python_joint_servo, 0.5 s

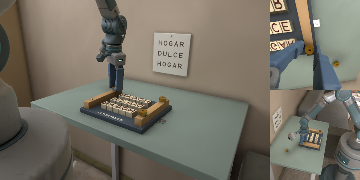R joints 38 34 110 6 33 27, 448 -312 58, 6 3 -100, 94 34 7, 35. Torso joints 151. Base. Camera -348 -220 311, 92 -22 -32, -22 -97 2
arm.servo_j([0.670, 0.598, 1.928, 0.110, 0.581, 0.466])
arm.gripper.move(0.035)
torso.move(0.151)
base.move(0.000, 0.000, 0.000)

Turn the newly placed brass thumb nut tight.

arm.servo_j([0.672, 0.603, 1.917, 0.092, 0.671, -0.713])
